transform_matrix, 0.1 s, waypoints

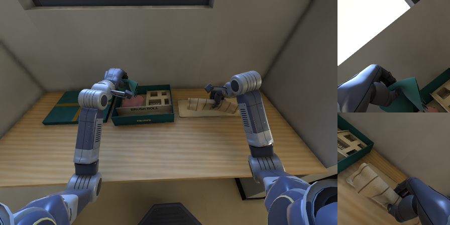R 558 -254 966, 0 0 -100, 100 0 0, 10, tips 16 36 123, 21 60 125, 4 61 124, -12 57 122, -28 60 110. L 660 184 1048, 66 -9 -75, -74 10 -66, 0, tips 15 -41 123, 21 -57 125, 4 -55 125, -13 -53 122, -28 -53 109. Base. Camera 113 -5 1414, 67 -4 -74, -5 -100 0
right matrix: 0.001 1.000 -0.001 0.558 1.000 -0.001 -0.002 -0.254 -0.002 -0.001 -1.000 0.966; gripper: 0.010; thumb: 0.016 0.036 0.123; index: 0.021 0.060 0.125; middle: 0.004 0.061 0.124; ring: -0.012 0.057 0.122; little: -0.028 0.060 0.110
left matrix: -0.133 -0.741 0.658 0.660 -0.991 0.098 -0.089 0.184 0.001 -0.664 -0.748 1.048; gripper: 0.000; thumb: 0.015 -0.041 0.123; index: 0.021 -0.057 0.125; middle: 0.004 -0.055 0.125; ring: -0.013 -0.053 0.122; little: -0.028 -0.053 0.109
base: 0.000 0.000 0.000

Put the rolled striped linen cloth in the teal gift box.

right matrix: 0.010 1.000 -0.002 0.557 1.000 -0.010 -0.001 -0.254 -0.001 -0.002 -1.000 0.967; gripper: 0.000; thumb: 0.016 0.042 0.121; index: 0.021 0.056 0.124; middle: 0.004 0.062 0.124; little: -0.028 0.060 0.109
left matrix: -0.076 -0.740 0.669 0.741 -0.997 0.059 -0.048 0.189 -0.004 -0.670 -0.742 1.028; thumb: 0.017 -0.058 0.116; index: 0.021 -0.048 0.121; middle: 0.004 -0.049 0.123; ring: -0.013 -0.052 0.122
